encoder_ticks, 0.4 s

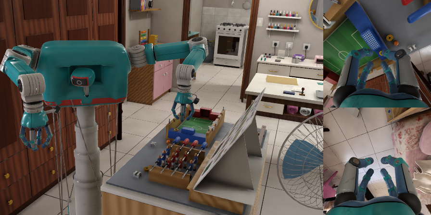R joints 97 27 -98 29 116 -87 31, 633 -220 165, -1 0 -100, 98 -21 -1, 27, tips 0 -20 123, 21 0 123, 0 20 123, -21 0 123. L joints 79 88 -84 113 -82 76 12, 403 401 128, 0 1 -100, 88 -47 -1, 31, tips 0 22 123, 22 0 123, 0 -22 123, -22 0 123. Torso joints 493. Base. Camera 1730 -146 675, -89 30 -33, 30 95 4
3149,2354,928,2382,3363,1063,2405,27,0,-20,123,21,0,123,0,20,123,-21,0,123,2951,3054,1093,3335,1110,2916,2183,31,0,22,123,22,0,123,0,-22,123,-22,0,123,493,0,0,2048

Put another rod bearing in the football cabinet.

3149,2354,928,2382,3363,1063,2404,27,0,-20,123,20,0,123,0,21,124,-21,0,123,2994,2903,1096,3367,1088,2934,2448,31,0,22,123,22,0,123,0,-22,123,-22,0,123,493,0,0,2048
